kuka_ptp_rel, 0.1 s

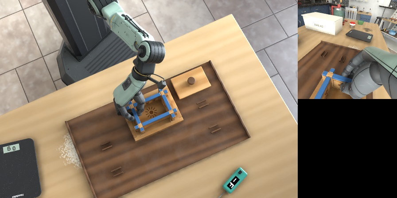R joints 11 8 110 -41 -98 99, 552 -238 88, 43 -16 -89, -41 -91 -3, 8, tips 20 40 149, 31 66 150, 9 68 150, -14 52 67. Torso joints 748. Base. Camera 783 -400 1315, -18 19 -96, 72 69 0

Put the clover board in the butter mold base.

PTP_REL {A1 -0.01, A2 0.18, A3 0.28, A4 -0.06, A5 -0.36, A6 -0.31}
GRIP(8.6)
SET_thumb({thumb_x 1.0, thumb_y -1.3, thumb_z 0.1})
SET_index({index_x 0.0, index_y 2.2, index_z 0.1})
SET_middle({middle_x 0.1, middle_y 2.1, middle_z 0.0})
